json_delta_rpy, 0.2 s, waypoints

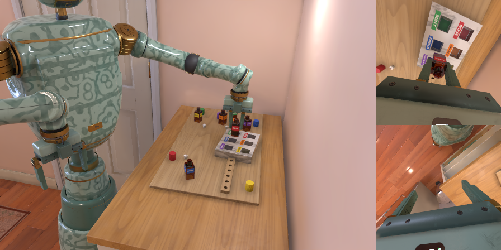R 345 -224 1028, 0 0 -100, 0 100 0, 110. L 497 424 991, -1 0 -100, 89 45 -1, 31. Base. Camera 1047 -494 1526, -59 67 -45, 75 66 0

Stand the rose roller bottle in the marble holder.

{"right": {"position": {"x": -0.1, "y": -0.1, "z": -0.1}}, "left": {"position": {"x": 13.1, "y": 59.5, "z": -9.5}, "rotation": {"roll": 0.3, "pitch": -0.3, "yaw": -4.5}, "grip": 0.23}, "base": {"forward": -0.1, "left": 0.2, "turn_left": 0.0}}
